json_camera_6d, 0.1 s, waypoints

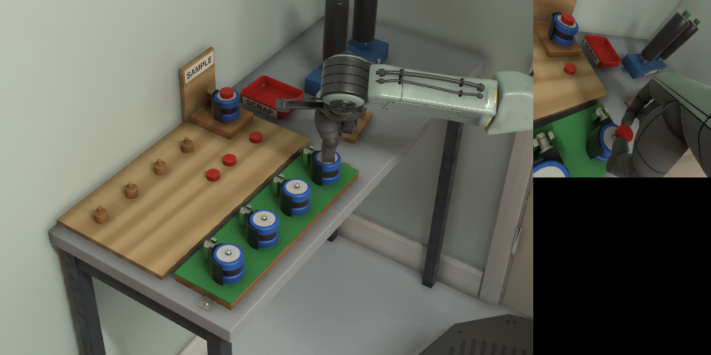R 111 -50 1595, 0 77 64, 8 -64 76, 10, tips 23 36 128, 24 75 130, 8 55 76, -13 52 67. Base. Camera 1071, 0 -77 -64
{"arm": {"position": [0.111, -0.050, 1.595], "rotation": [-0.996, -0.050, 0.067, 0.084, -0.642, 0.762], "gripper": 0.010, "thumb": [0.023, 0.036, 0.128], "index": [0.024, 0.075, 0.130], "middle": [0.008, 0.055, 0.076], "ring": [-0.013, 0.052, 0.067]}, "base": [0.000, 0.000, 0.000]}

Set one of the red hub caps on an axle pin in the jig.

{"arm": {"position": [0.110, -0.046, 1.600], "rotation": [-0.997, -0.046, 0.065, 0.079, -0.641, 0.763], "gripper": 0.000, "thumb": [0.023, 0.044, 0.125], "index": [0.025, 0.067, 0.127], "middle": [0.008, 0.054, 0.076], "ring": [-0.013, 0.052, 0.067]}, "base": [0.000, 0.000, 0.001]}
